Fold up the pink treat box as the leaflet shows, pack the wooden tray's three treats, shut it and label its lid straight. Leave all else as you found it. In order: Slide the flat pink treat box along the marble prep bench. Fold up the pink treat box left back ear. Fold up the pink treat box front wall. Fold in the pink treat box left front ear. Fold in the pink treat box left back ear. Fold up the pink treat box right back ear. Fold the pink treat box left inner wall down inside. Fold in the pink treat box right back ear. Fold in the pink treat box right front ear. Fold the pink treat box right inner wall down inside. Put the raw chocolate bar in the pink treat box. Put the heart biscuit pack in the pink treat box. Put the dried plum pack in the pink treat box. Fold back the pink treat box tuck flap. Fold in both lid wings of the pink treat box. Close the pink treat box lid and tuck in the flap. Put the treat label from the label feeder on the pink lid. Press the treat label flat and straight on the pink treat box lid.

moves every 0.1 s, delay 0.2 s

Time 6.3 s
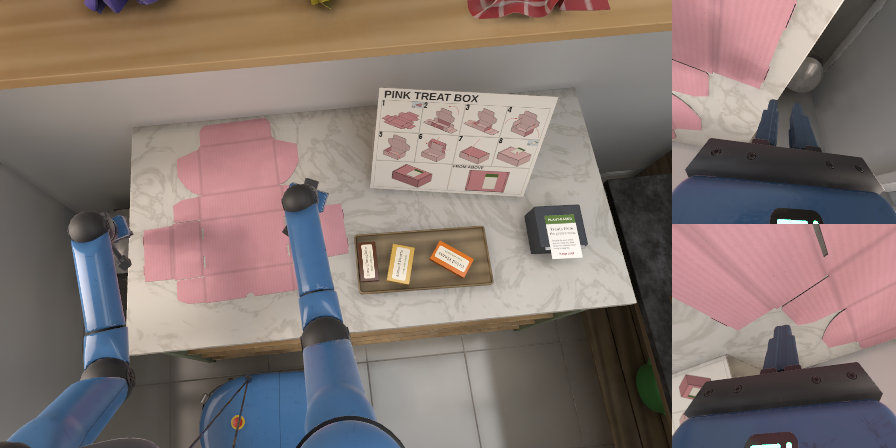C572 R479816374511591539405498532000e487745274 L357809344484596524411497455014e382754252

L535514529508490503500
L526510521506492502500
L512504509
L502501502
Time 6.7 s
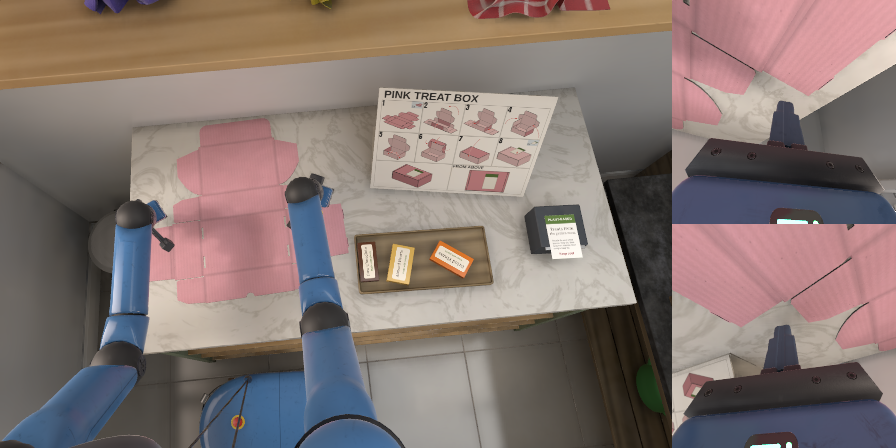C572 R481816374513591538406500534000e487744275 L372816357476592532419499442000e388751260

hold
hold
hold
hold
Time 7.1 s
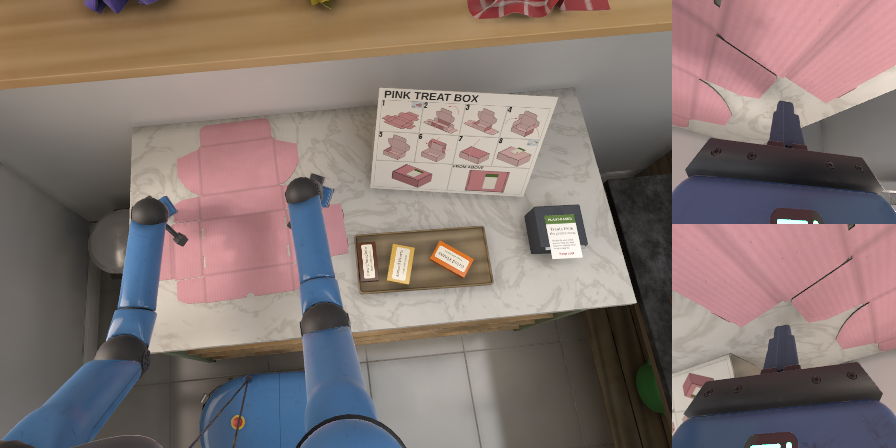C572 R481817375513591538406500534000e487744275 L374816359476591533419500441000e388751261

L499499499
hold
hold
R500500499 L500501500
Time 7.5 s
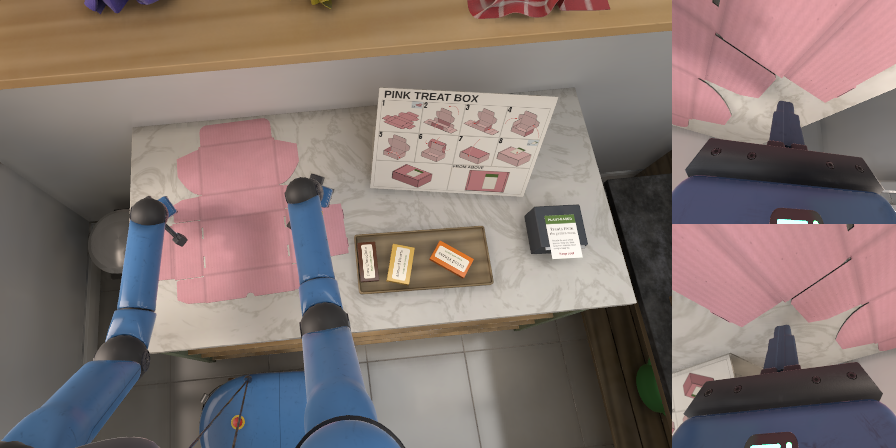C572 R481817374513591538406499534000e487744275 L373816359476591533419500441000e388751260

R500506498 L501507499
R499513497 L503512498
R497513496 L504512498
R496508496 L505509497
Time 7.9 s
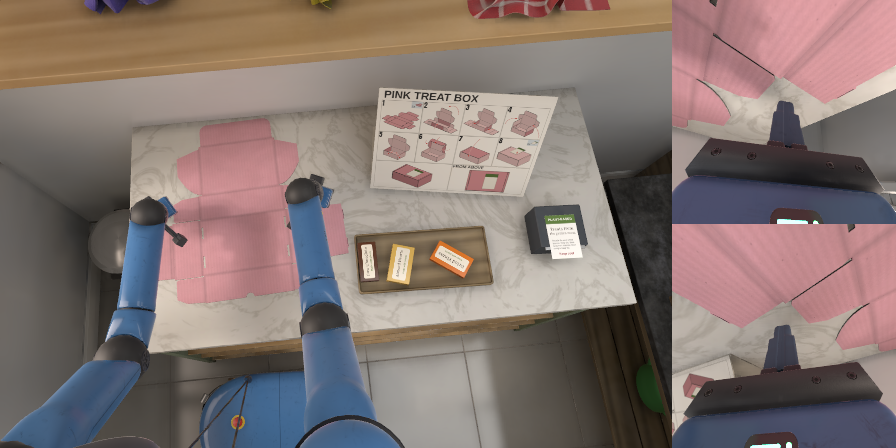C572 R481819374513591538406500534000e487744276 L374818358476591532419500441000e388751260

R495504493 L507504495
R494502489 L507501491
R492502482500501500500 L502501484
R490502473 L495501477500501500500
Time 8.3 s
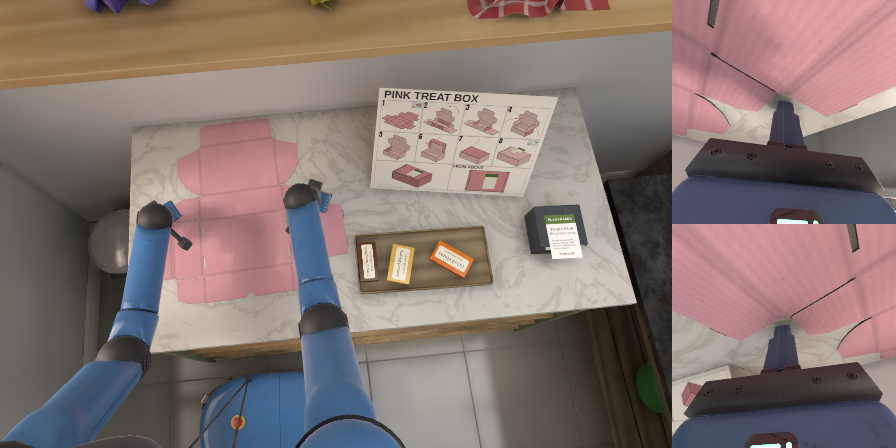C572 R479821372513591539406499534000e486746273 L376821357475591533419500441000e389752259

R487502465499501500500 L489501470
R486502459 L486501465499501500500
R485502455500501500500 L484501462499502500500
R485502455500502500500 L483501460
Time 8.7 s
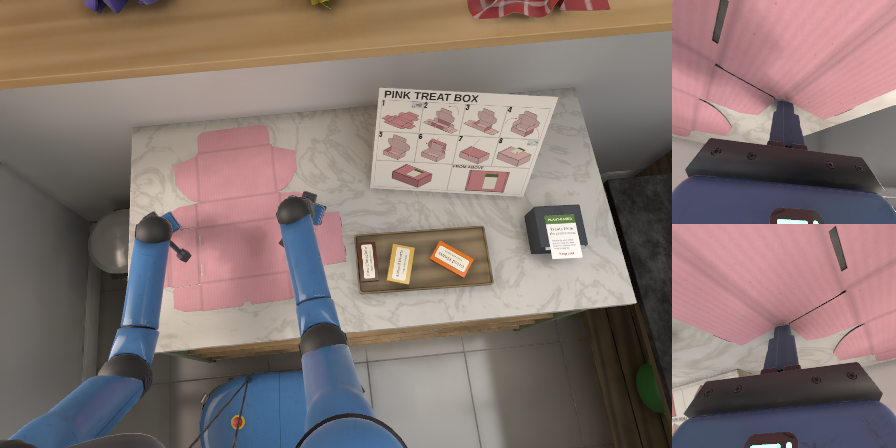C572 R474821358514591538406500535000e486753260 L373821345476591533419500442000e388757246

R486502456499502500500 L484501461500501500500
R486502459 L485501465500501500500
R488502465499501500500 L487501470500501500500
R491502473 L489502475
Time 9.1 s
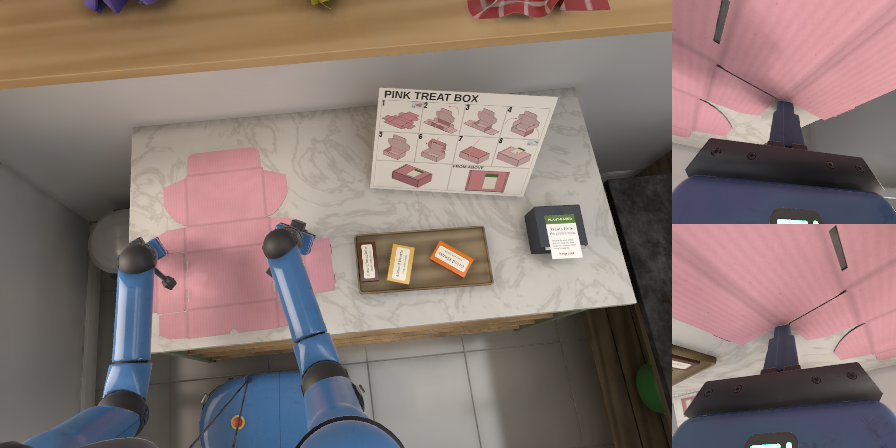C572 R468821342515591538407499537000e488759243 L367821330477591534417500444000e387760229

R495502484499501500500 L493501486
R499501494 L496500497
R502496502 L496495503
R502489504499500500516 L494487506500499499510
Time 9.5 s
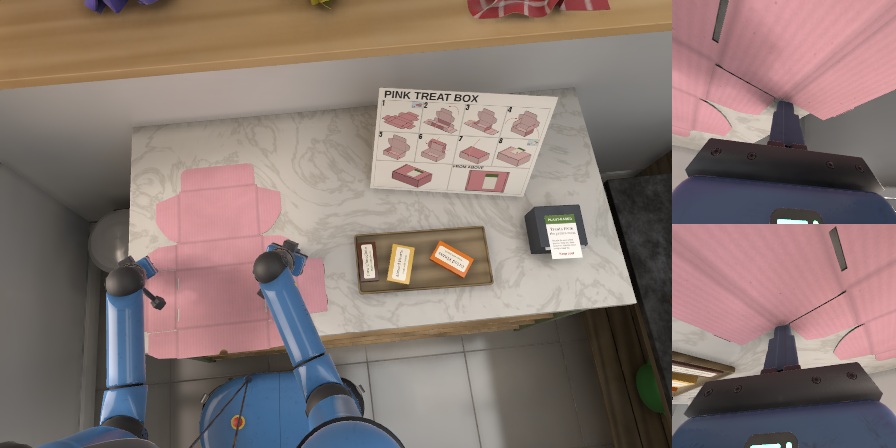C572 R465821332515591538407500538000e489760238 L364821322477591534417500444000e388761223

R490481497497496501500 L494479506498491495508
R476480488495490501540 L496476505497481490517
R461489479492485501540 L499483502495470485500
R450499474489482501540 L503493500494462481525
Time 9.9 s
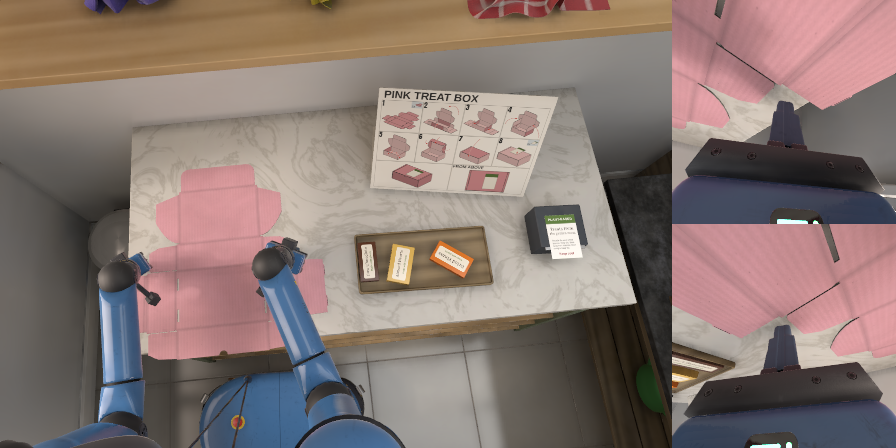C572 R462816331513593536406500533003e489760238 L361815324479593530423503436000e387761228

R446504472488481502540 L505496500494458480500
R447506472488481502540 L505497500494456482523
R455511475489483502540 L505497500494455486500
R465516480490487502500 L505496499495455489500
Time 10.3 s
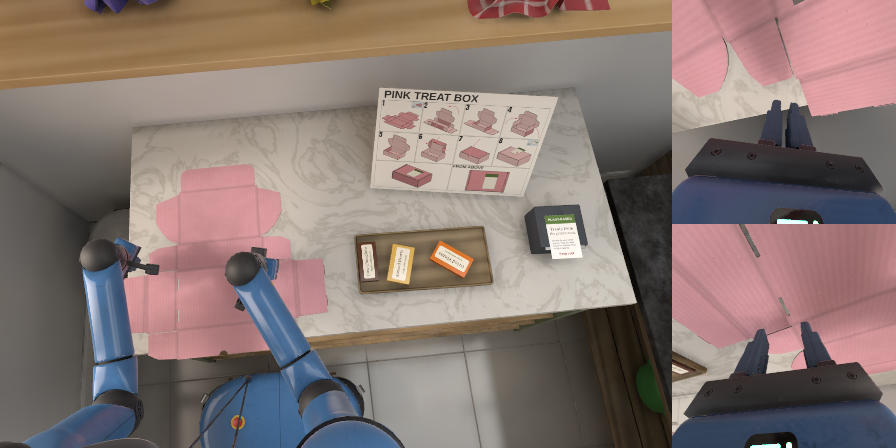C572 R441815320503597523400502507061e483758241 L363811324494599514474512404026e384759239

R481515488493493501500 L505496499495454492500
R494511496 L504497499494454494500
R500509499 L505497500493454495500
R500507500 L505497500493454496500
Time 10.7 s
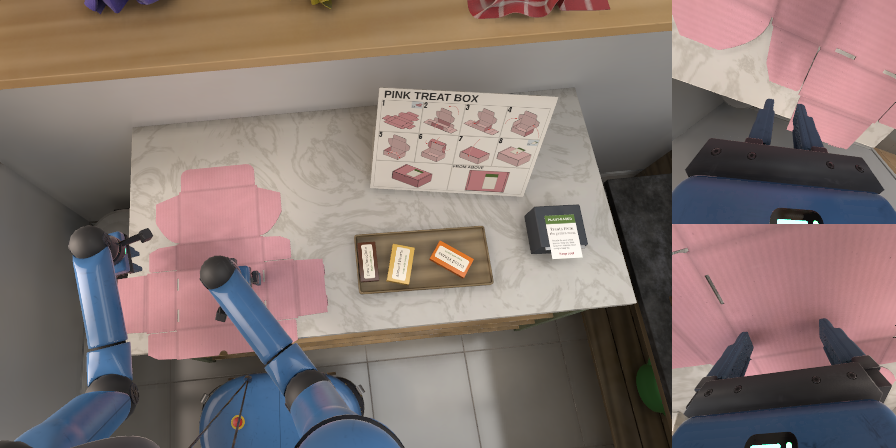C572 R428821313499599511400500491093e479757245 L365810324503600505544503410029e382757244

R501508500499500500500 L504497500493453496500
R501509500 L504498500493456496500
L502499502496473498500
R501509500 L500500502
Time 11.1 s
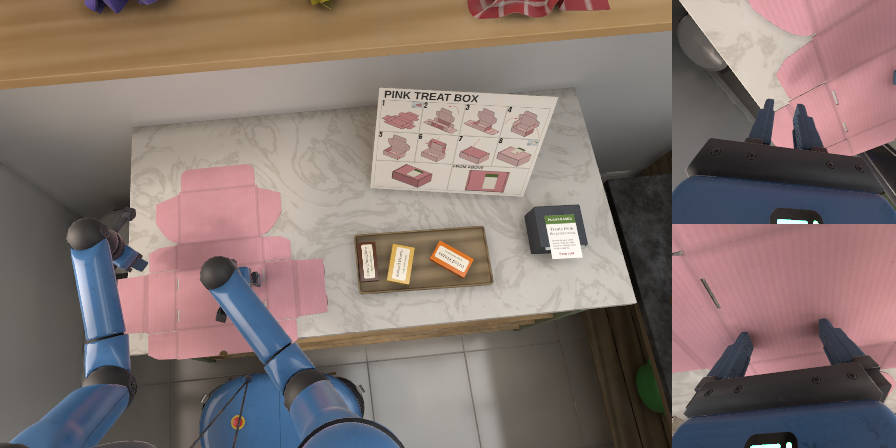C572 R428822313499599510400500491093e479757245 L367808323509600498592491461029e381756248

hold
hold
hold
hold
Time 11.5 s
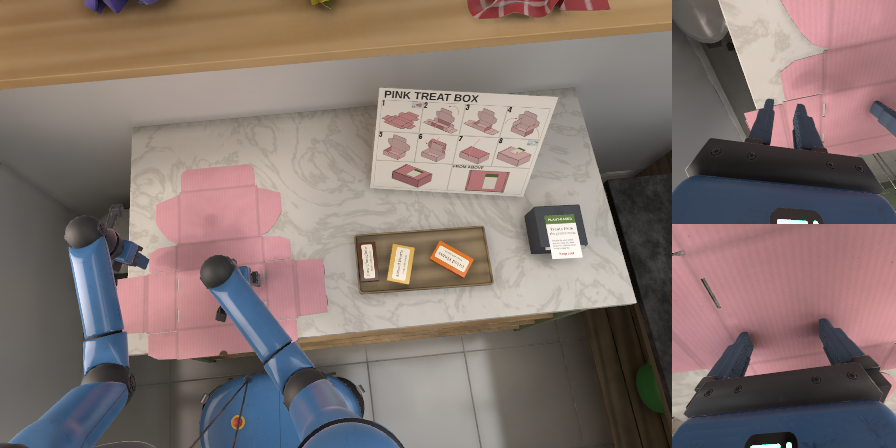C572 R428822313499600510400500491093e479757245 L367808323510599498596489475029e381756248

L500502503
hold
hold
hold
R500511500 L501511502
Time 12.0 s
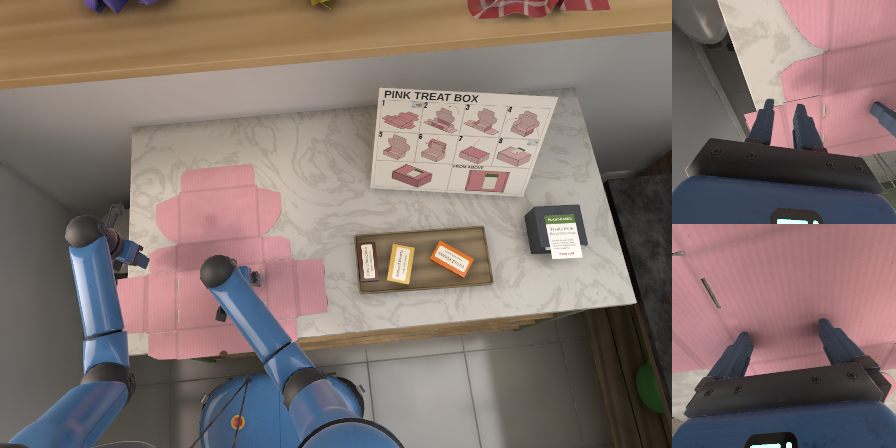C572 R428822313499600510400500491093e479757245 L367808324510599498596489475029e381756248

R500512500 L503521502
L503525502500499500500
L503524502
L502519502
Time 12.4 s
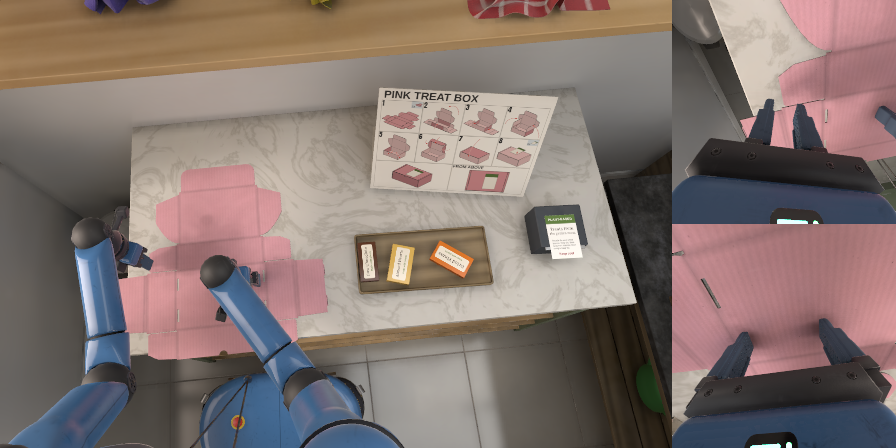C572 R428822313499600510400500491093e478757246 L368815324510599498596489475029e381756248

L501513502
L500509502
L501507502
L504504502
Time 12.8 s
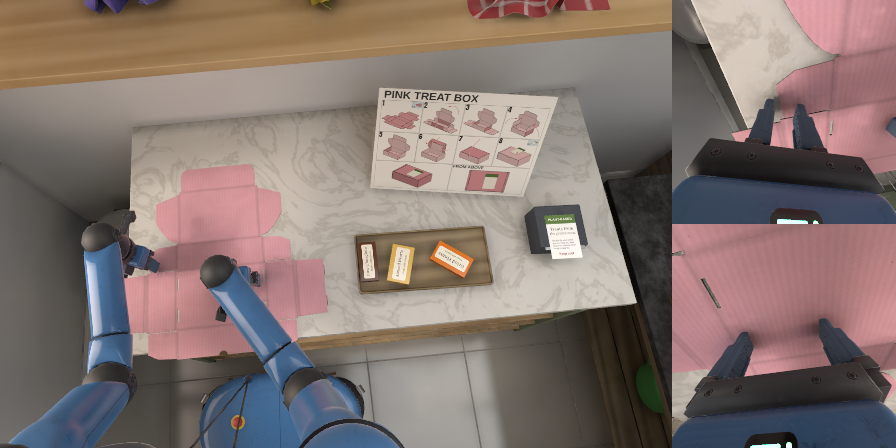C572 R428822313499600510400500491093e478757246 L369822324510599498596490476029e381756249

L508502502
L507502502
L505501503
R500512500 L504497502
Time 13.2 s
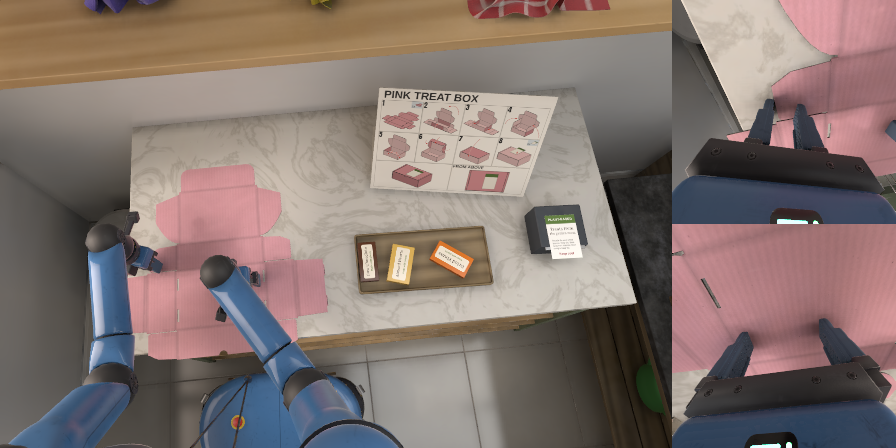C572 R428822313499600510400500491093e478757246 L371822324509600498597490476030e382756248

L504493502500501498500
L506489503501501495500
L507486503502500492500
L510484503503498487500
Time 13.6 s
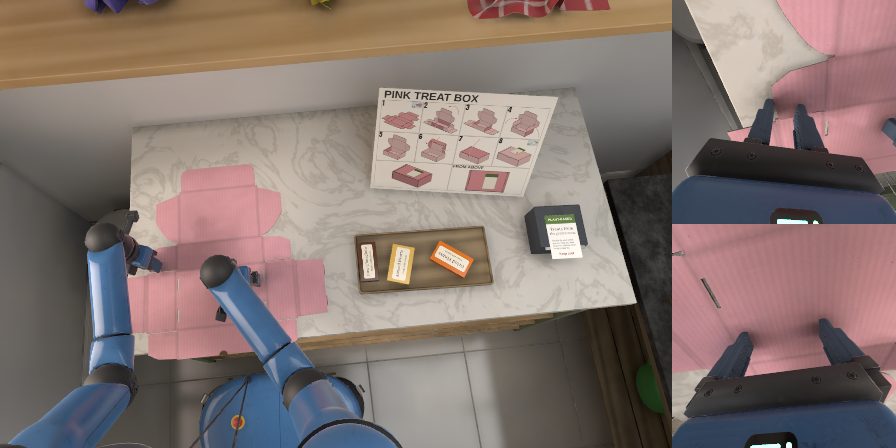C572 R428822313499600510400500491093e478757246 L371819324511599498597489476031e382756248

L513483504504495482500
L515484504504492478500
L516486505503491476500
L516489506499489477500
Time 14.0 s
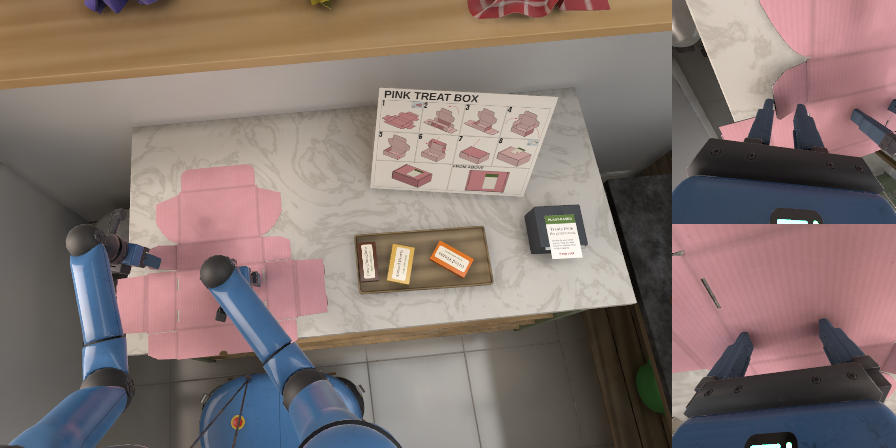C572 R428822313499599510400500491093e478757246 L375811325533594507593468483030e380756245

L517492508496489478500
L516497509493492482500
L515504512490496486500
L514514518489500491500
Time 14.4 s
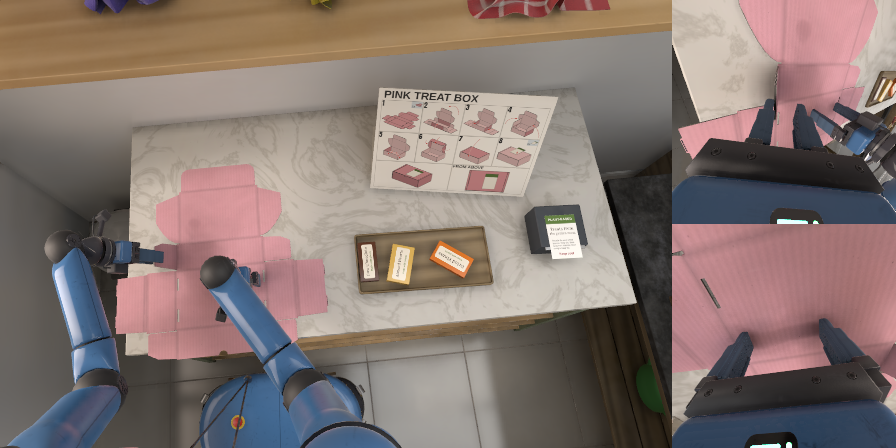C572 R428822313499599511400500491093e478757246 L380805326558581510581441499029e376755247

L514522522488503496500
L508516517488505500500
L503513507489507501471
L494512501492506502500
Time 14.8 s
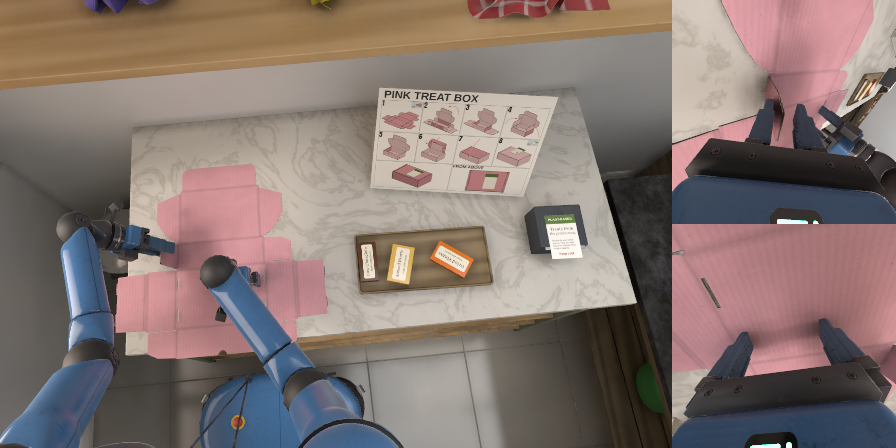C572 R428822313499600509400500491093e479757246 L386811333564576494576436508029e373748263

R501512501 L486511499495504504500
R501512501501499500500 L488510500
L493507501
L497504501
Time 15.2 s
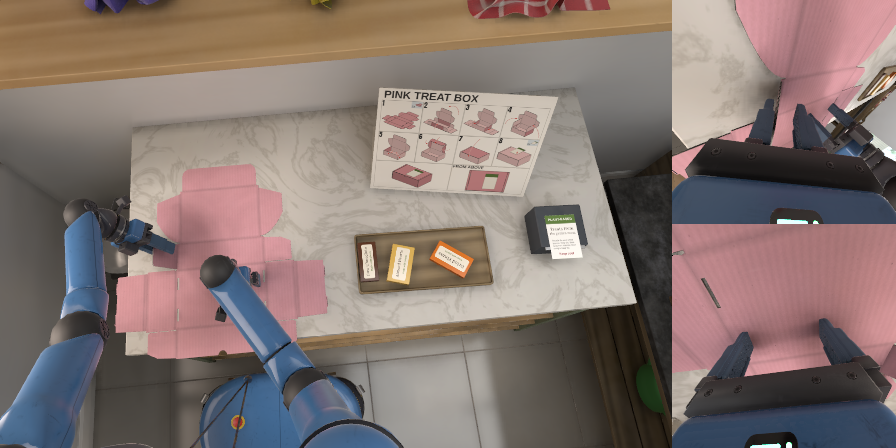C572 R428822313499600510400500491093e478757246 L382815333561578484579439508016e370741272

hold
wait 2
L499502502
L499503502
hold
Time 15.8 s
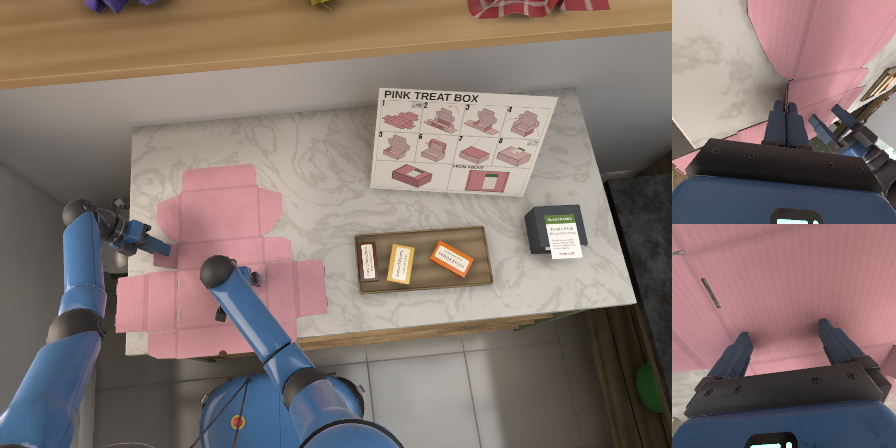C572 R428822313499600510400500491093e478757246 L381816332561578484579440508006e370740273

hold
L500500501507500502500
L500497500514500503500
L501495499518500503500
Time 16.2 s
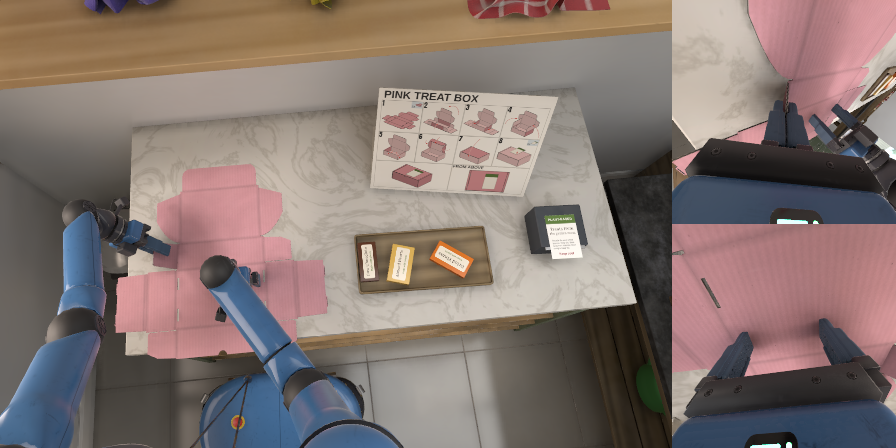C572 R428822313499600510400500491093e478757246 L381816332560579486580440505006e371743270

L502494497521500503500
L502493495526499503500
L502493493529500502500
L501493492529500502500
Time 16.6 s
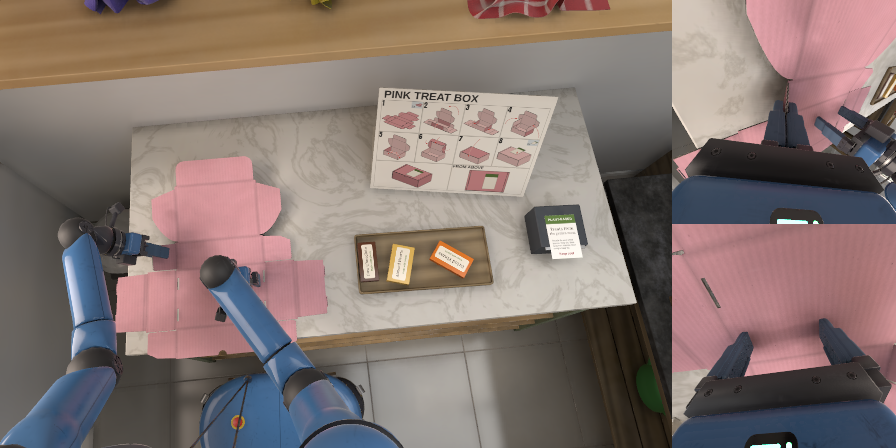C572 R428822313499600510400500491093e478757246 L382813330555582512583446487006e377755249

L501495491529501501500
L501496491529503500500
L501497491528504499500
L500498491528505499500
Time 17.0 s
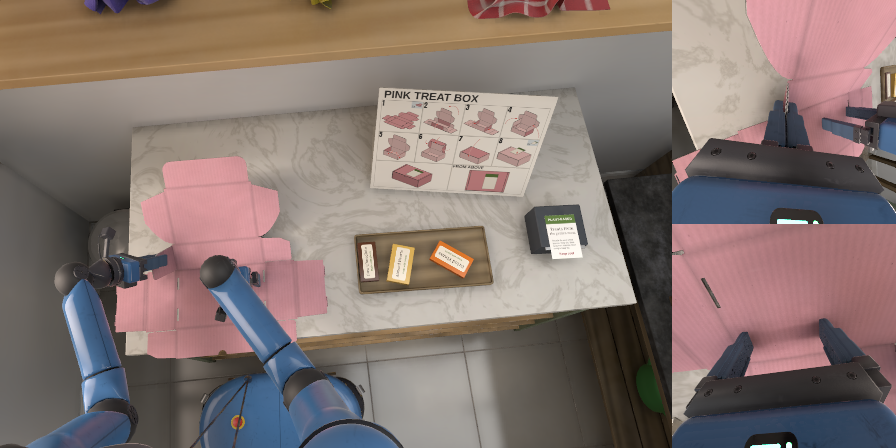C572 R428822313499599510400500491093e478757246 L382810325554570545584458464006e384761227

L500499491528508499500
L499500491527510498500
L499501492525514498500
L498501494522517499500
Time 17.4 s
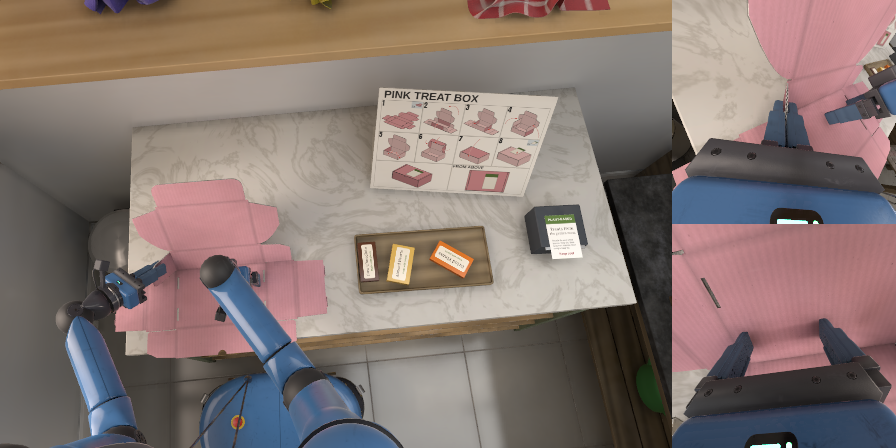C572 R428822313499599510400500491093e478757246 L382809320562545565578476442006e388761219

R508502499501492501500 L498502496520520500500
R519489499503483501500 L498502498518523500500
R530485498503472501500 L498501499512517501500
R538491495502462501500 L499499499505507501500
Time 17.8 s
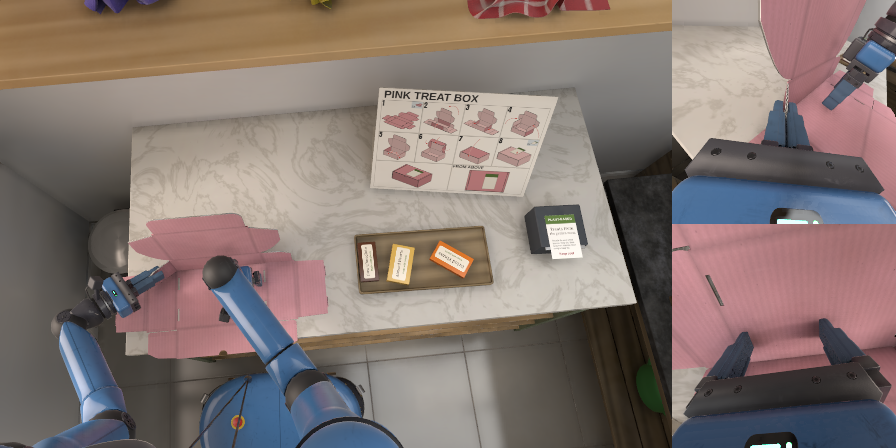C572 R432820313497599511402500479093e482758242 L381810318580524555557496418006e378760230

R543498493501456501500 L501500498501502501500
R543499492501454501500 L501500498501502501500
R542499493501454501500 L501501499502502501500
R541500494501455501500 L500501500503503502500
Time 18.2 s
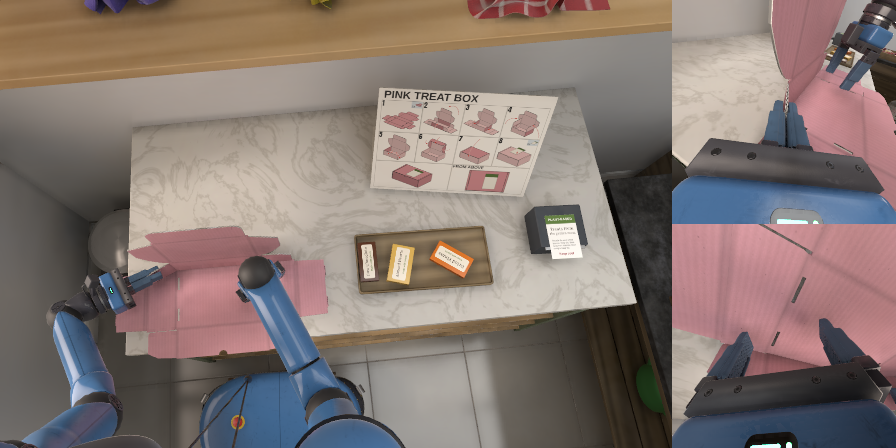C572 R449817310489599508434499425093e491760234 L381810318584521550551500414006e375759234

R540502494501456500500 L499501500505505502500
R536508495501461499500 L499502500507508502500
R529513495501469498500 L499502499509510503500
R516514497500482498500 L499501499511513504500
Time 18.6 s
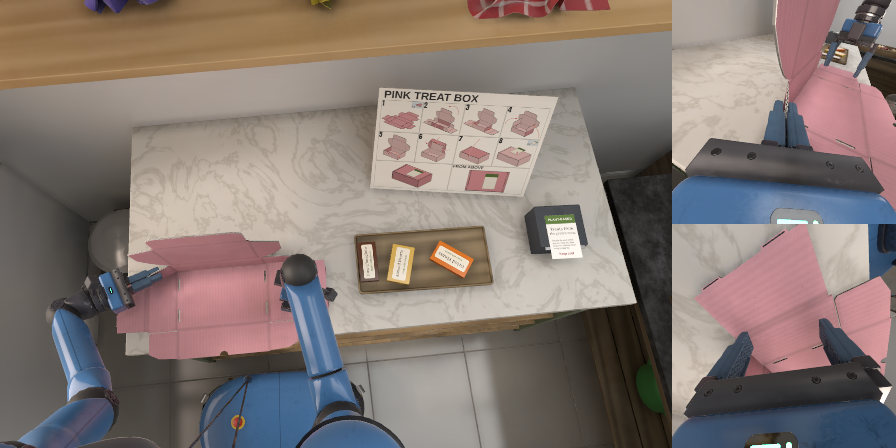C572 R467819308484599501493500400093e495761229 L381810317588519544544506410006e372757238

R505512499 L499502498514515506500
R500509500 L498502497518517507500
R500511500 L499503497520518509500
L499503498521517511500
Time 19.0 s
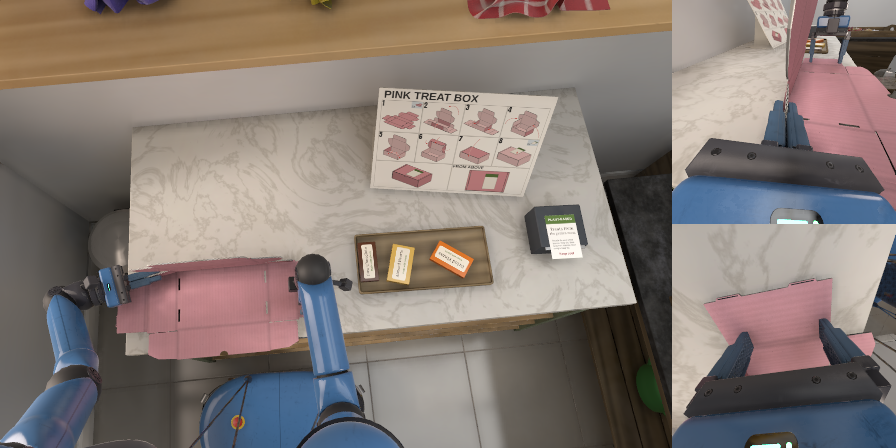C572 R471822307486599499510500400093e495761230 L381811316595517528522529407006e363751251

L500504498521517512500
L500504498519517514500
L501503499518517516500
L501502500517516518500
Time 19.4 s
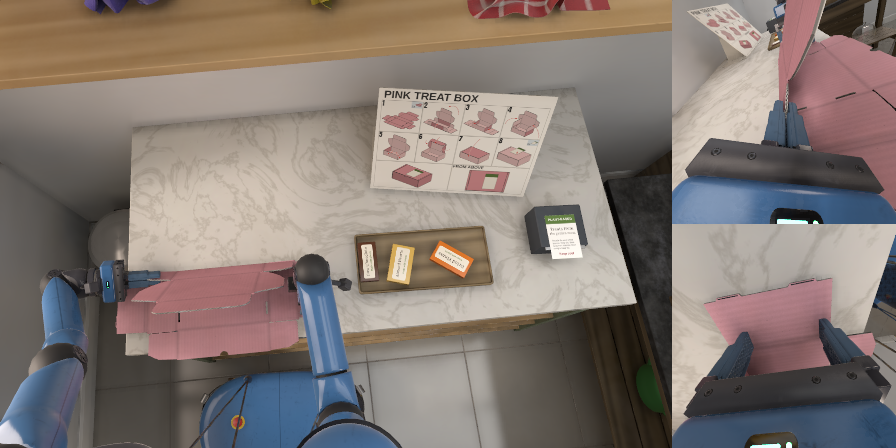C572 R471822307486599499510500400093e495761230 L381811314596527508491557419006e361747257

L502502500515516519500
L503502500514515520500
L503501500513514521500
L504501500513514522500
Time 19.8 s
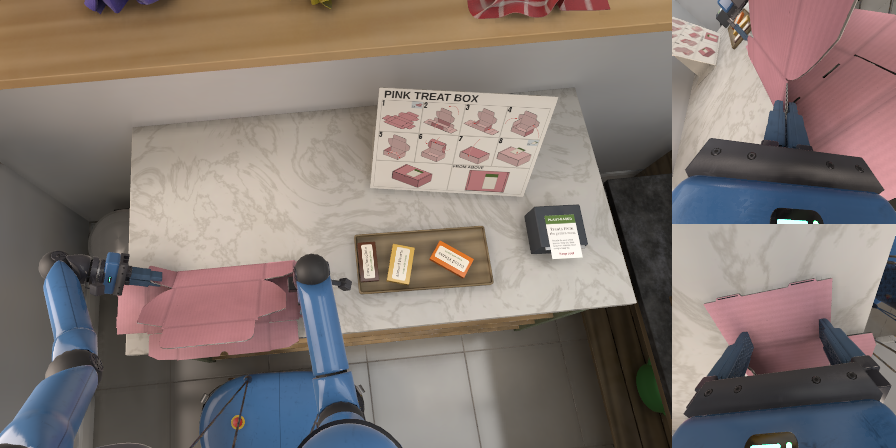C572 R471822307486599499510500401093e495761230 L381812313585552494455566441006e368752253

L505503499515514523500
R501511500 L506505496516513524500
L508507494517511524500
L509511492519509523500
